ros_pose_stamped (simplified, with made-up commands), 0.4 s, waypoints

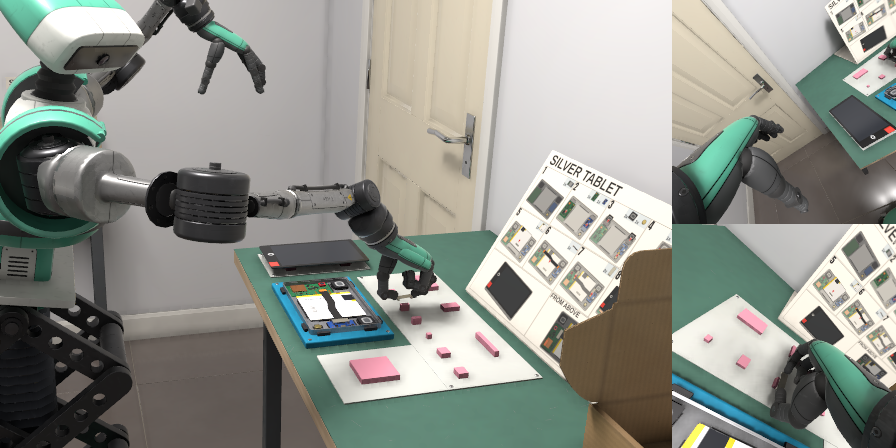R 622 -240 873, 0 -1 -100, 100 1 0, 13, tips 18 27 107, 18 65 108, 7 44 67, -9 40 59, -21 40 53. L 401 208 1166, 0 0 -100, -100 0 0, 96, tips 15 12 123, 21 -106 124, 4 -106 125, -13 -107 122, -28 -104 102. Base. Camera 83 -1512 1494, 29 90 -33, 96 -29 3
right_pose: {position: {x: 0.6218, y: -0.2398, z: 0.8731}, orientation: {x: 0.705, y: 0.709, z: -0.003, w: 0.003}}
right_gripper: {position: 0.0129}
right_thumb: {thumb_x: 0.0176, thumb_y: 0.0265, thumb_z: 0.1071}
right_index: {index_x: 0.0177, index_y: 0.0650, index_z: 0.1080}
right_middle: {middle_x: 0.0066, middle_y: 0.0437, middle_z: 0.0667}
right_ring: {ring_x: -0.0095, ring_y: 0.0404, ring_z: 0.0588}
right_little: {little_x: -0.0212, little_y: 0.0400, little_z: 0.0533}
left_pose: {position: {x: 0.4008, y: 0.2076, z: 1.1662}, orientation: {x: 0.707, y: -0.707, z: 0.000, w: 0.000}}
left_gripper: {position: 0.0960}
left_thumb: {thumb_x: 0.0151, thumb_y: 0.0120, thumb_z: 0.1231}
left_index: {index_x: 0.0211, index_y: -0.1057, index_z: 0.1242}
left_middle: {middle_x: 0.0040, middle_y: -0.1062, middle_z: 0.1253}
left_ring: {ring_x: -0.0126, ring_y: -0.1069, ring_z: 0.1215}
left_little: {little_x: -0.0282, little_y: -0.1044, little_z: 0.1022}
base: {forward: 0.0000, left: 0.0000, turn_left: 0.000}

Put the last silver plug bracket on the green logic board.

right_pose: {position: {x: 0.5483, y: -0.1917, z: 0.8910}, orientation: {x: 0.705, y: 0.709, z: -0.004, w: 0.003}}
right_gripper: {position: 0.0000}
right_thumb: {thumb_x: 0.0172, thumb_y: 0.0292, thumb_z: 0.1055}
right_index: {index_x: 0.0185, index_y: 0.0603, index_z: 0.1063}
right_middle: {middle_x: 0.0066, middle_y: 0.0442, middle_z: 0.0645}
right_ring: {ring_x: -0.0105, ring_y: 0.0414, ring_z: 0.0580}
right_little: {little_x: -0.0211, little_y: 0.0408, little_z: 0.0522}
left_pose: {position: {x: 0.4001, y: 0.2077, z: 1.1665}, orientation: {x: 0.707, y: -0.707, z: 0.000, w: 0.000}}
base: {forward: 0.0001, left: 0.0000, turn_left: 0.000}
